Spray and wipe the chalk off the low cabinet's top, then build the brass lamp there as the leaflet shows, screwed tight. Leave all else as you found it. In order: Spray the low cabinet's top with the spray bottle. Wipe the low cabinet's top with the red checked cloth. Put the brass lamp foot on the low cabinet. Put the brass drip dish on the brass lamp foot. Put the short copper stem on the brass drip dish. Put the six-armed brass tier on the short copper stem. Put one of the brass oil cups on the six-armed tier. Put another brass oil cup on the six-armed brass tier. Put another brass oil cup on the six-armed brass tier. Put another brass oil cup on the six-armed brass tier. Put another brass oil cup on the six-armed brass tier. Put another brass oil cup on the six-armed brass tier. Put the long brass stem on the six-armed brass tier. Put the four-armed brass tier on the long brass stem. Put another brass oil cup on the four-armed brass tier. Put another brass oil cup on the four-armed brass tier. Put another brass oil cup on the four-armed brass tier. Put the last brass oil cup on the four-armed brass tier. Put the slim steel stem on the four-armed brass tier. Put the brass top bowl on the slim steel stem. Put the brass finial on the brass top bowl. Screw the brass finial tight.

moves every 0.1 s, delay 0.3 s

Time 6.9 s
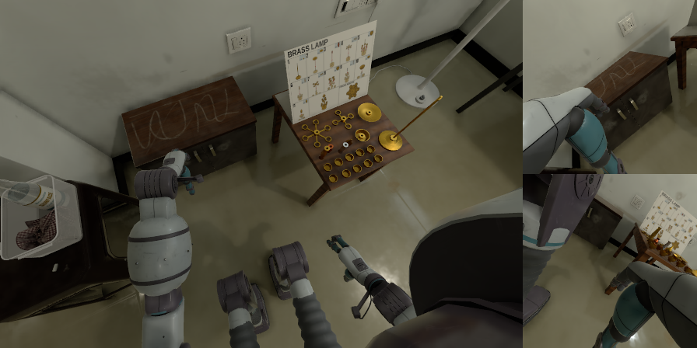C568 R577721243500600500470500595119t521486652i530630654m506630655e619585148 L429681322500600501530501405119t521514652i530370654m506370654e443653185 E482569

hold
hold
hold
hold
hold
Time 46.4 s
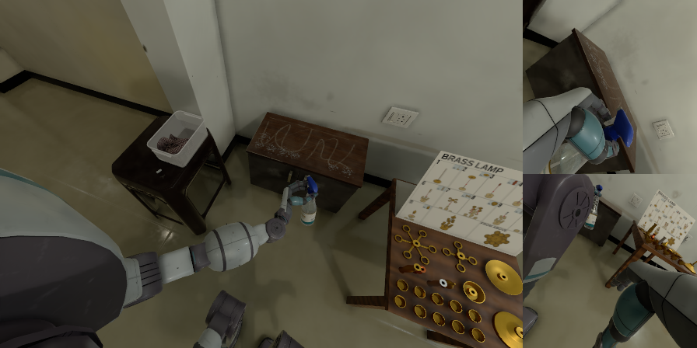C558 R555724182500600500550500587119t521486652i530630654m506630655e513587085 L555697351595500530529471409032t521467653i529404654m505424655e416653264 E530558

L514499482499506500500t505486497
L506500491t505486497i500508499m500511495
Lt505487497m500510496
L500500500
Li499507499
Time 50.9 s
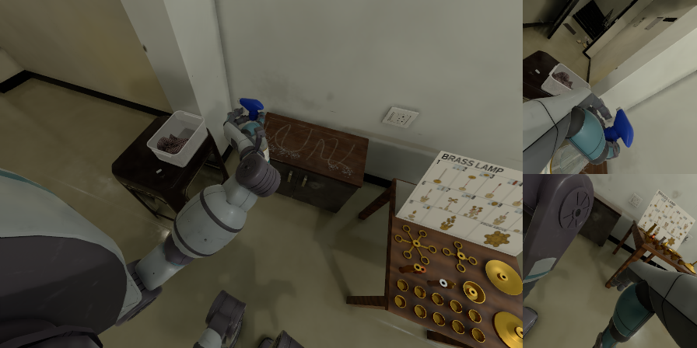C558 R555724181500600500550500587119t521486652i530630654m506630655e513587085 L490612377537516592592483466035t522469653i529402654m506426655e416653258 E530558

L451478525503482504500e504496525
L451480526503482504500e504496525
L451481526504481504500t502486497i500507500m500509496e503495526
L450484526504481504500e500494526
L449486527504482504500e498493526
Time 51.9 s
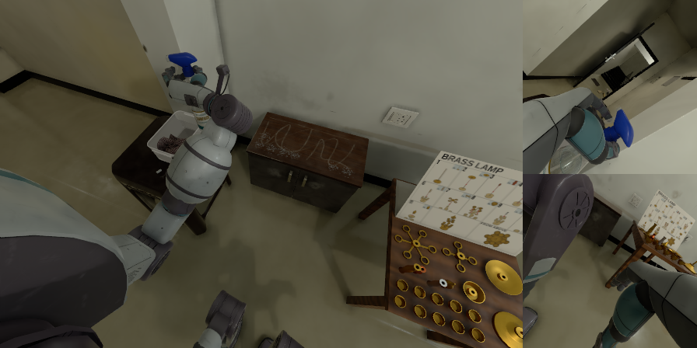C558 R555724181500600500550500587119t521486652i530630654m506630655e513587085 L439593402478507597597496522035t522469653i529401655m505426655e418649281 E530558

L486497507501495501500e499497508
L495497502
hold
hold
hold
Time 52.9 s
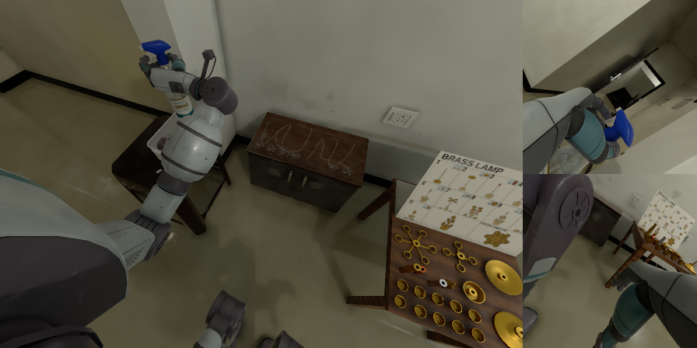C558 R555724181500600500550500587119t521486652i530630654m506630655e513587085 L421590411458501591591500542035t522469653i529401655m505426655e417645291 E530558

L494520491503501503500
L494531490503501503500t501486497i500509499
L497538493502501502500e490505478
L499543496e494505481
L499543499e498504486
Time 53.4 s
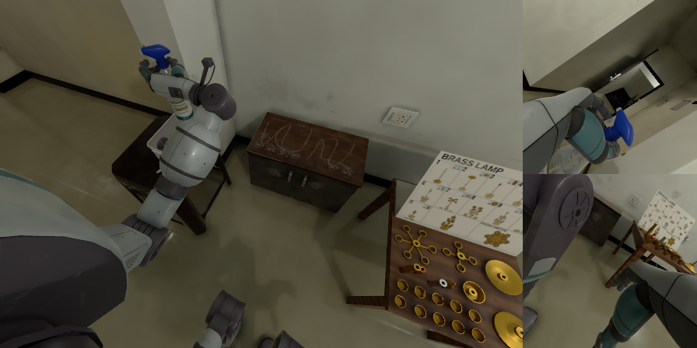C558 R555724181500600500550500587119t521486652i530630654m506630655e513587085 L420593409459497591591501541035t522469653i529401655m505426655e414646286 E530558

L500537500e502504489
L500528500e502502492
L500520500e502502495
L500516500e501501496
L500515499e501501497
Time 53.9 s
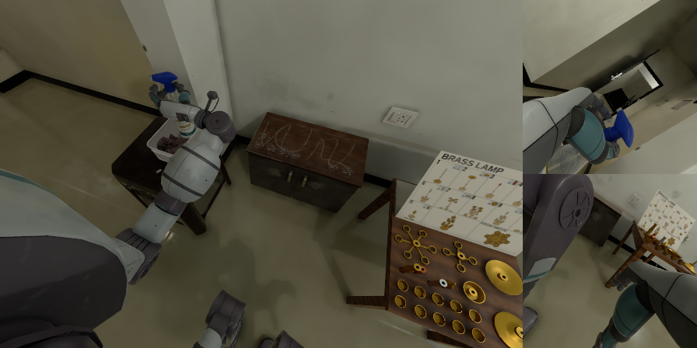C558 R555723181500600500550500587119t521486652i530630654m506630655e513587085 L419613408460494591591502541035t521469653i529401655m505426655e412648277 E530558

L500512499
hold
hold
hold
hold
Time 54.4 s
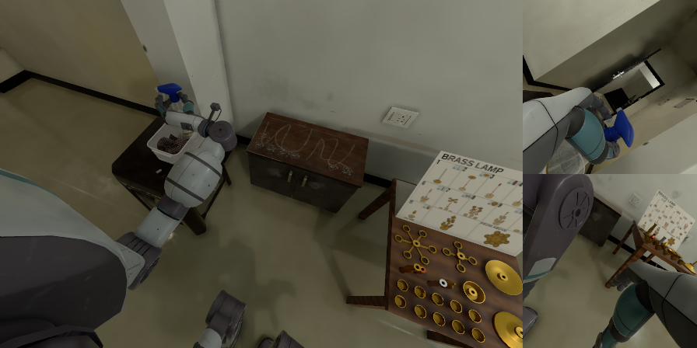C558 R555724181500600500550500587119t521486652i530630654m506630655e513587085 L419622408460494591591502541035t522469653i529401655m505426655e412649275 E530558

hold
L500499500t499486497i500508500
hold
hold
hold
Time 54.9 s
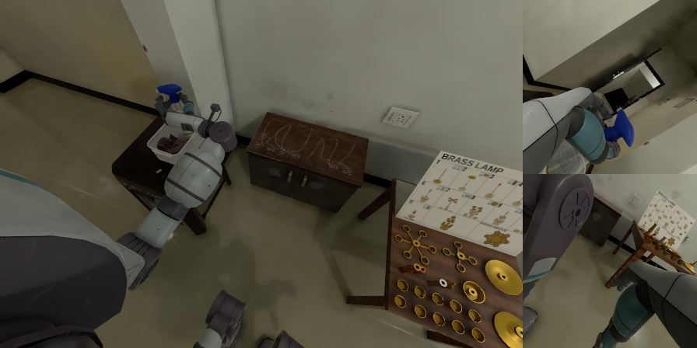C558 R555724182500600500550500587119t521486652i530630654m506630655e513587086 L419623408460495591591502541035t522469654i530401655m506427655e412649275 E530558

hold
hold
hold
hold
L500500500t500488498i500507500m501506498
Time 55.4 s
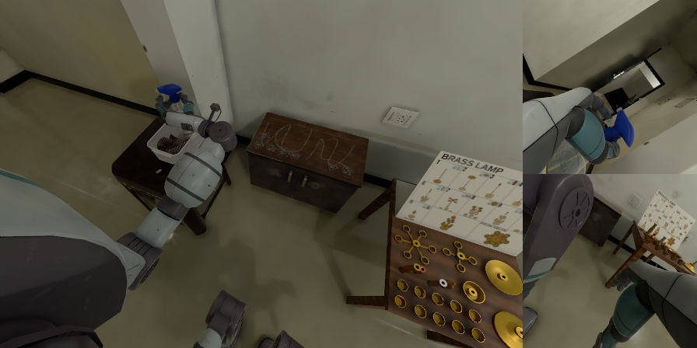C558 R555724182500600500550500587119t521486652i530630654m506630655e513587085 L419622408460495591591502541035t522469653i530401655m505427655e412649275 E530558

Lt500496499i500502500m500502499
Lt500501500i500499500m500499500
hold
Lt500501500i500499500
Li500499500m500499500
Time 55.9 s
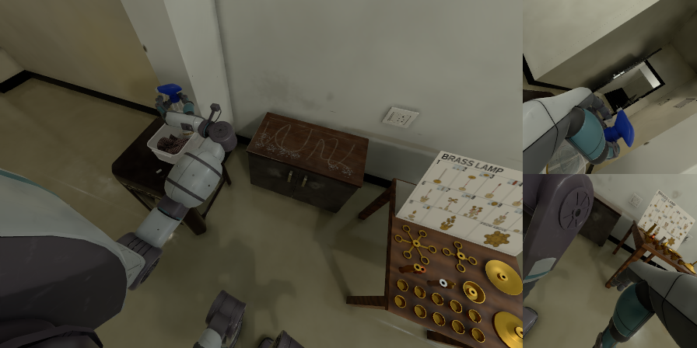C558 R555724182500600500550500587119t521486652i530630654m506630655e513587085 L419622408460495591591502541036t522469654i530401655m506426655e412649275 E530558

Lt500502500i500497500m500498500
Lt500507499i500493499m500492499
Lt500509500i500491500m500484499
Lt500511500i500490500m501482499
Lt500511500i500490500m501481500
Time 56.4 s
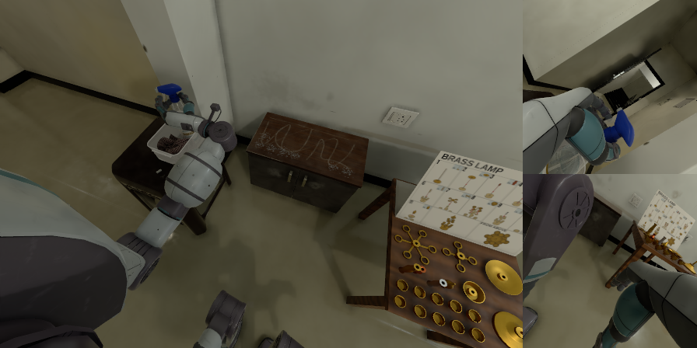C558 R555724182500600500550500587119t521486652i530630654m506630655e513587086 L419622408460495591591502541040t522471654i530398655m505424655e412649275 E530558

Lt500509500m500485500
hold
Li500501500m500496500
hold
Li500503500
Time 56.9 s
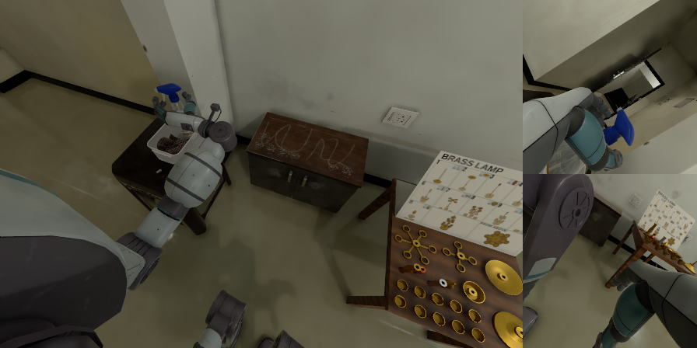C558 R555724182500600500550500587119t521486652i530630654m506630655e513587086 L419622408460495591591502541074t521486653i530384655m506400654e412649275 E530558

Li500503500
Li500503500
Li500503500
hold
Li500503500
L502500496i500503500
L506501487i500503500
L511501477i500503500
L514501470i500503500
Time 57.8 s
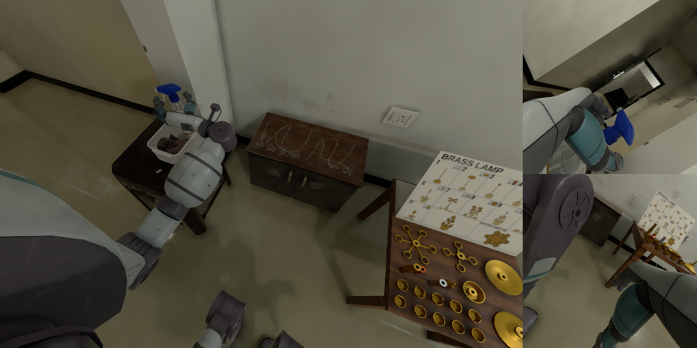C558 R555724182500600500550500587119t521486652i530630654m506630655e513587086 L419622408460495591591502541076t521489653i530390655m506396654e412649275 E530558

L510502468500502499500i500503500e493503474
L500507468499507498500i500503500
L486512474497512496500
L474516481496516495500
L468516488495518495500
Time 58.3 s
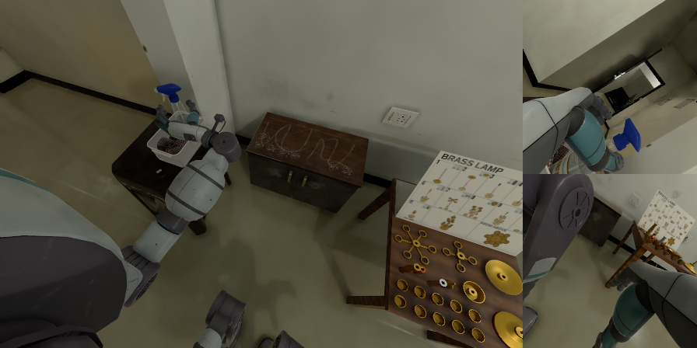C558 R555724182500600500550500587119t521486652i530630654m506630655e513587085 L423623395461496592592501539074t521489653i530394655m506396654e412651266 E530558

L468516491495520496500e436471462
L472515492495520497500e436465466
L478513493496520499500e439461471
L483510494497520500500
L487509495497521501500
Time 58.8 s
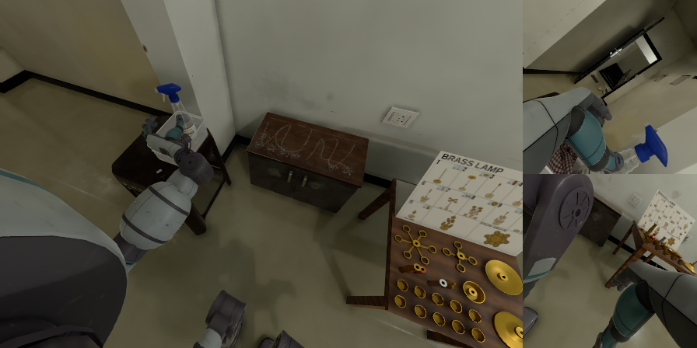C558 R555724182500600500550500587119t521486652i530630654m506630655e513587085 L412631388490504599599496510073t521489653i530396655m506396654e388644246 E530558

L490508495497521502500
L492507496498521503500
L494506497499520504500
L495505498499520505500
L496505498499520505500
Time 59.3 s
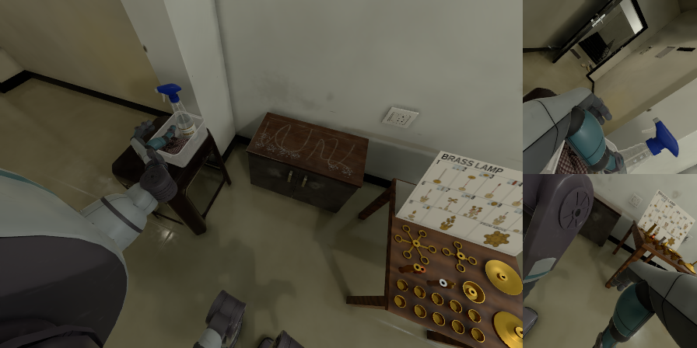C558 R555724182500600500550500587119t521486652i530630654m506630655e513588086 L407636385525510596597497475073t521489653i530396655m506396654e361623235 E530558

L497504498499521505500
L498503498500520505500
L500502499500520505500
L501503499500520505500
L501503500499520506500e492487501
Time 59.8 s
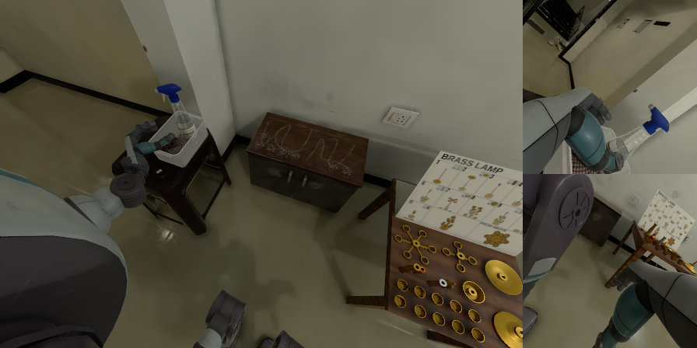C558 R555724182500600500550500587119t521486652i530630654m506630655e513588086 L406639384556514582582504443073t521489653i530396655m506396654e345604232 E530558

L501503500499519507500e485477512
L500502501498518509500
L501502502496517511500
L502500502495516513500
L503499502494514515500
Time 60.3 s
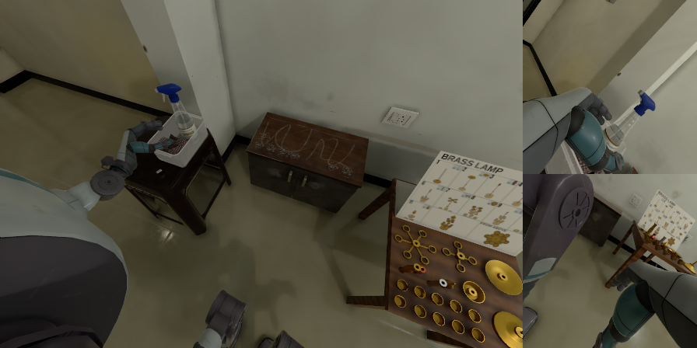C558 R555724182500600500550500587119t521486652i530630654m506630655e513587086 L408640383578522558558510419073t521489653i530396655m506396654e339595233 E530558

L502499503493510516500
L502498503493507516500
L502498501495504513500e521553464
L502498500496502510500e527559467
L500500501496501509500e523546479
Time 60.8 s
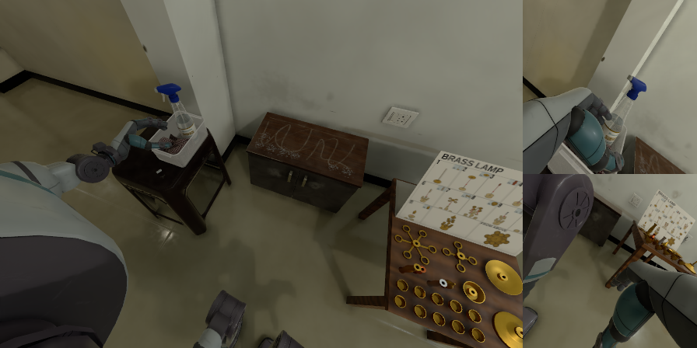C558 R555724181500600500550500587119t521486652i530630654m506630655e513587085 L409642383581546536535512407073t521489653i530396655m506396654e329573248 E530558

L501500502496500510500
L502499503495500514500
L502498503493498518500
L501498504492496519500
L501499504493495519500
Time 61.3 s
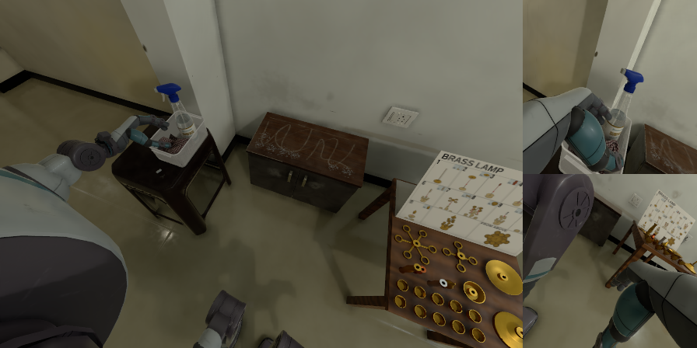C558 R555723181500600500550500587119t521486652i530630654m506630655e513587085 L410642383572563530530511405073t521489653i530396655m506396654e339596235 E530558

L501499504493495519500
L501498503493494520500
L501498504494493520500
L502499504494492519500
L502500504494492519500
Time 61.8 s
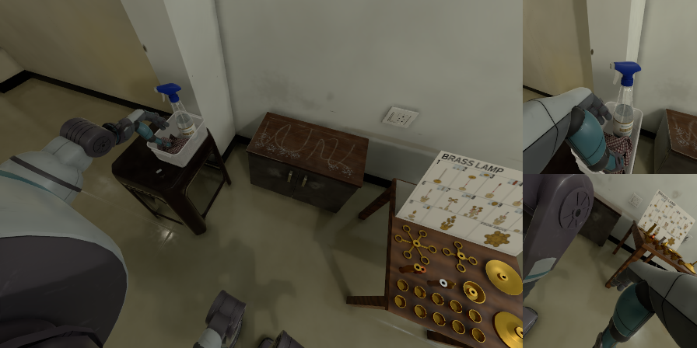C558 R555723182500600500550500587119t521486652i530630654m506630655e513587085 L409642385546585525533510406073t521489653i530396655m506396654e346607239 E530558

L502500504494492519500
L502500504495492519500
L502500504495491518500
L501501504495492515500e501491539
L501500503496494512500e500490532
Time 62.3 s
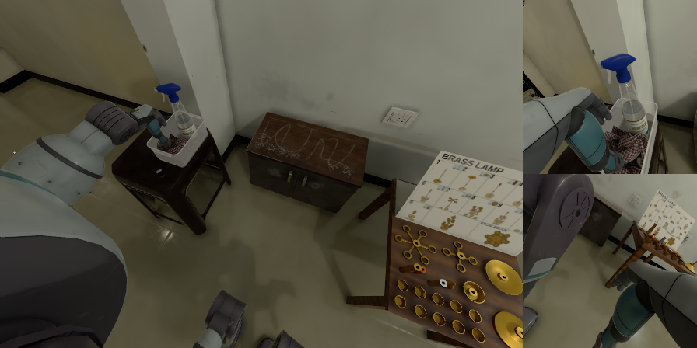C558 R555723182500600500550500587119t521486652i530630654m506630655e513587085 L408642386513597521543513411073t521489653i530396655m506396654e347608254 E530558

hold
L501500500499499503500
hold
hold
L500501500
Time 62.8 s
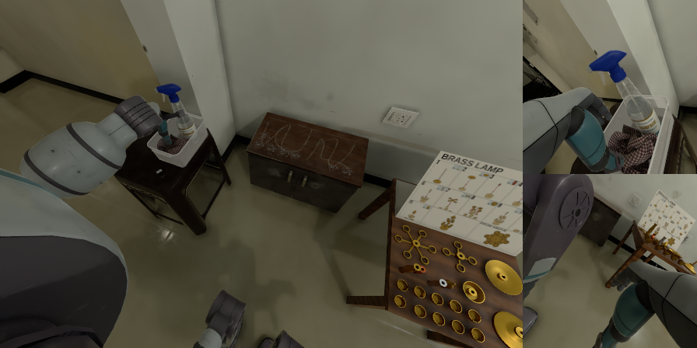C558 R555724182500600500550500587119t521486652i530630654m506630655e513588085 L407643388492598516549518415073t521489653i530396655m506396654e348606270 E530558

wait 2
L501507500499498499500t500496500i500504500m500504500
L503516500497495498500m500505500
L503529500497494497500t500496500i500505500
L502537500498495498500t499500500i500501500m499500500e511515499
L501542500t500490499i500507499m500503499e508513495
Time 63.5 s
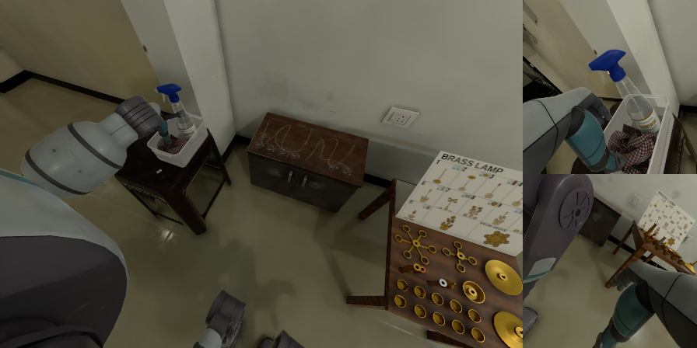C558 R555724182500600500550500587119t521486652i530630654m506630655e513588086 L407643388491598515550517415072t522488653i530396655m506396654e348606270 E530558

L500539500t500499500i500501500m500502500e507510495
L500535500500500500500t500496500i500503500
L500529500t500501500m500500501
L500524499t500496500i500505500m500503500
L500520500t500493500i500507500m500506500
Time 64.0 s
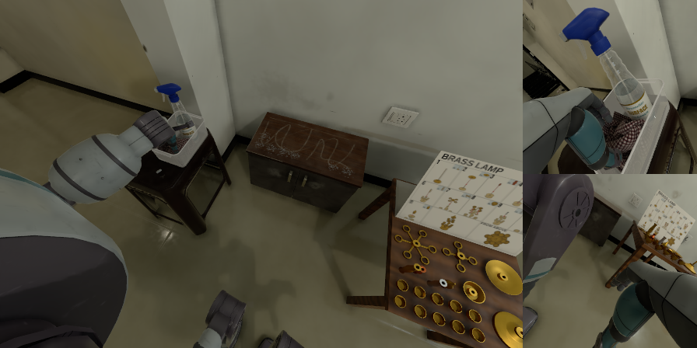C558 R555724182500600500550500587119t521486652i530630654m506630655e513587085 L408661387493599511556513418057t521480653i529404654m506402654e353612270 E530558

L500514500t500490500i500510500m500509500
Lt500489500i500511500m500511500
Lt500490500i500511500m500511500
Lt500497500i500506500m500505500
Lt500497500i500506500m500505500
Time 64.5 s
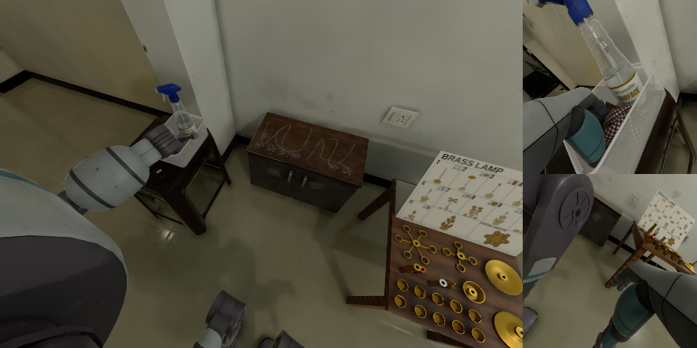C558 R555724182500600500550500587119t521486652i530630654m506630655e513587086 L408672387493599511556513418046t521475653i529410655m506407654e356616267 E530558

Lt500497500i500506500m500505500
Lt500496500
Lt500495500i500506500m500505500
Lt500495500i500506500m500505500
Lt500495500i500506500m500505500
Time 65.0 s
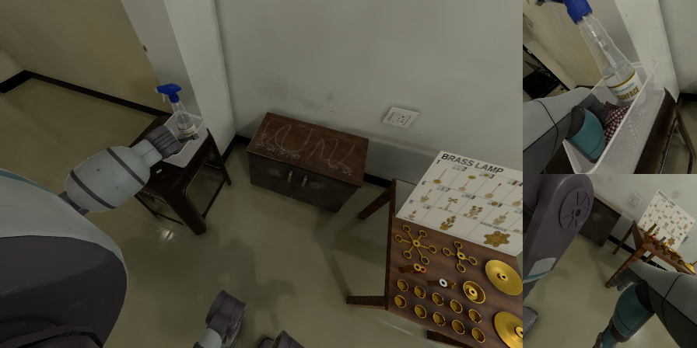C558 R555724182500600500550500587119t521486652i530630654m506630655e513587086 L408673387493599511556513418026t521467653i529422655m506419655e356617267 E530558

Lt500495500i500507500m500505500
Lt500495500i500507500m500505500
Lt500494500i500507500m500506500
Lt500494500i500507499m500506500
Lt500493499m500506499
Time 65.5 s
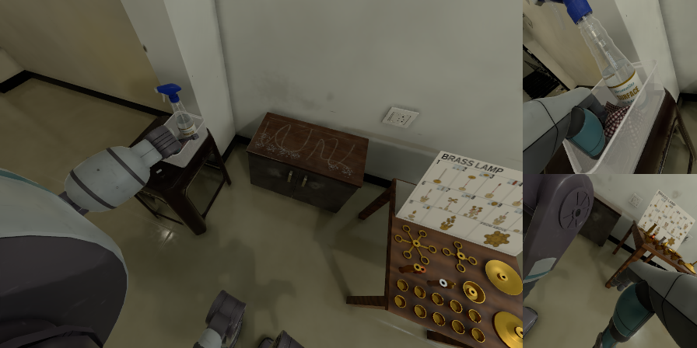C558 R555724182500600500550500587119t521486652i530630654m506630655e513587086 L408673387493599511556513418012t522460654i529431655m506426655e356617267 E530558

Lt500492499m500506499
Lt500497499m500506499
Lm500506500
Lt500493498i500505498m500501499
Lt502479494i499514495m501504497
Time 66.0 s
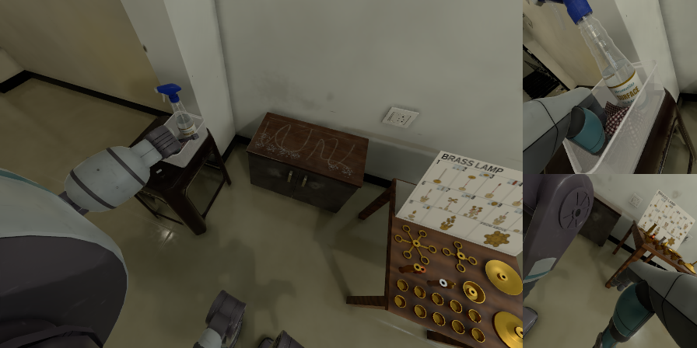C558 R555724182500600500550500587119t521486652i530630654m506630655e513587086 L408672387493599511556513418002t522456654i530436655m506433655e356617267 E530558

Lt503466487i499522491m501508495
Lt505460482i498527487m501511494
Li499528487
hold
hold
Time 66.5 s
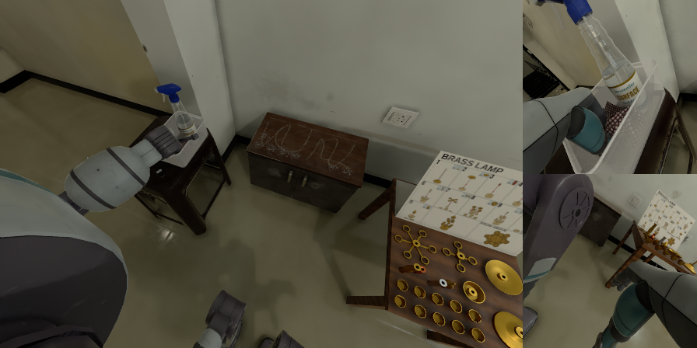C558 R555724182500600500550500587119t521486652i530630654m506630655e513587086 L408672387493599511556513418000t521455654i529436655m506438653e356617267 E530558

hold
L500490500e496495502
L500479500e493491504
L500464500e491488507
L500456500e491487508
L500450501e491486510
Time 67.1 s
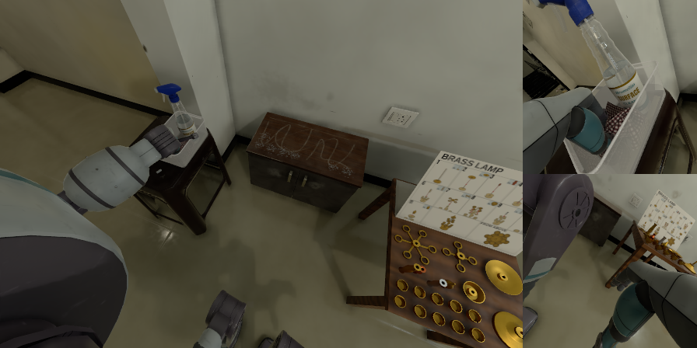C558 R555724182500600500550500587119t521486652i530630654m506630655e513587085 L408670387493599511556513418000t521454654i530436655m506439653e356616267 E530558

L500449501e492485512
L500448500e493486514
L502448499499500500500e493486515
L509450493496502499500e494486517
L518454486494505498500e496486519
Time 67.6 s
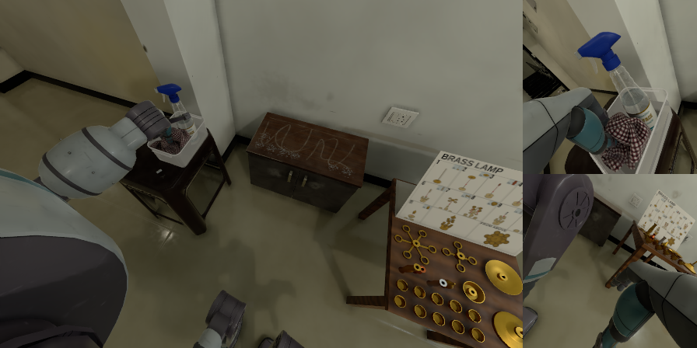C558 R555724182500600500550500587119t521486652i530630654m506630655e513588086 L408648387493599511556513418000t521454654i530436655m506439653e351610271 E530558

L529462481491508498500e498487522
L537472479490511497500e501489524
L543485487492515498500
L546497498496518498500
L546505507500519499500
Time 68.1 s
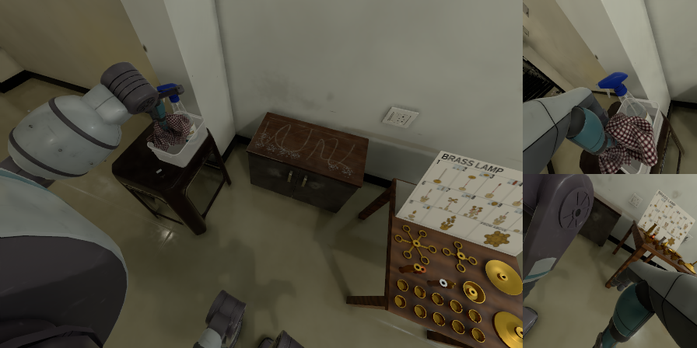C558 R555724182500600500550500587119t521486652i530630654m506630655e513588086 L417625381496600504549505413000t521454654i530436655m506439653e349603279 E530558

L545510512502519499500t505461482
L544513515503519499500
L543514517504520498500
L541516518505520498500
L539516518505518498500
